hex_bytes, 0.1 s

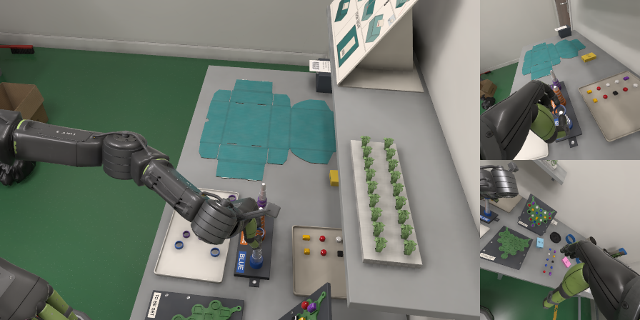R -271 579 279, 0 100 0, 95 0 -30, 96, tips 15 -12 123, 21 106 124, 4 106 125, -13 107 122, -28 104 102. L 52 784 581, 38 92 -1, -3 1 -100, 12, tips 18 -27 107, 18 -64 108, 7 -44 69, -10 -40 61, -21 -39 56. Base. Camera 913, 1 69 72, 100 -1 0

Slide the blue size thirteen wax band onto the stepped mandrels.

8008008008008008000008008008008008008008008008008008008008008008007EC7F8834800800800E80800800800800800800800800800800800800800800800800800800
